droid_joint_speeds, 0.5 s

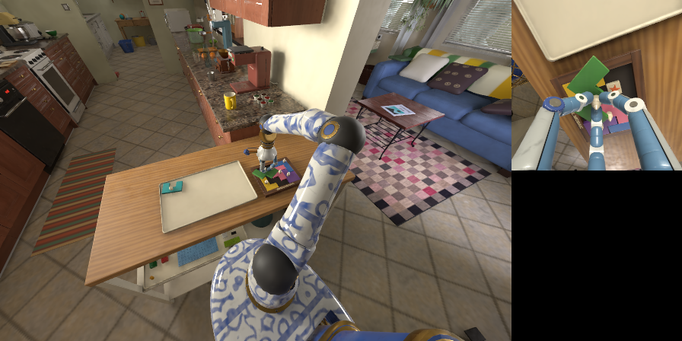R joints -100 -44 -120 101 -43 62 57, 430 -283 98, 0 1 -100, 47 -88 -1, 12, tips 0 -14 146, 11 6 147, -13 7 146. Torso joints 489. Base. Camera 3 103 713, 54 -41 -74, -61 -80 0

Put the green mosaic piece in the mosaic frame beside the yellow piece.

[0.08, -0.01, -0.27, 0.02, 0.05, -0.19, 0.65, 1.00, 0.000, 0.000, 0.000, 0.000, 0.000, 0.000, 0.000, 0.000, 0.000, 0.000, 0.000, 0.000, 0.000]
